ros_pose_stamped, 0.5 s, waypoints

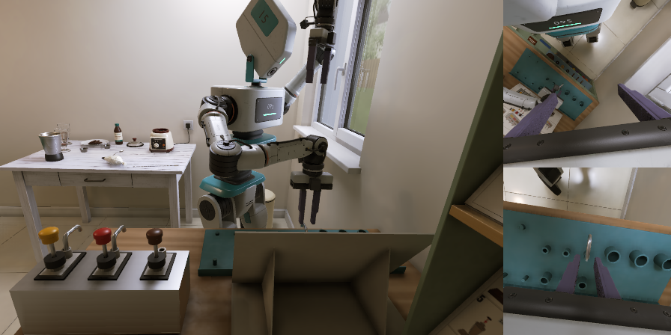R 440 -183 92, 5 -6 -100, 76 65 0, 29. L 320 40 546, 0 0 -100, 0 100 0, 128. Base. Camera 720 -933 539, -54 78 -33, 81 59 5
right_pose: {position: {x: 0.4403, y: -0.1829, z: 0.0920}, orientation: {x: 0.421, y: 0.906, z: -0.017, w: 0.036}}
right_gripper: {position: 0.0295}
left_pose: {position: {x: 0.3198, y: 0.0401, z: 0.5456}, orientation: {x: 0.000, y: -1.000, z: 0.000, w: 0.000}}
left_gripper: {position: 0.1280}
base: {forward: 0.0000, left: 0.0000, turn_left: 0.000}

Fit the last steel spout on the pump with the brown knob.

right_pose: {position: {x: 0.4424, y: -0.1856, z: 0.0491}, orientation: {x: 0.421, y: 0.906, z: -0.017, w: 0.036}}
left_pose: {position: {x: 0.3197, y: 0.0400, z: 0.5457}, orientation: {x: 0.001, y: -1.000, z: 0.000, w: 0.000}}
base: {forward: -0.0002, left: 0.0000, turn_left: -0.001}
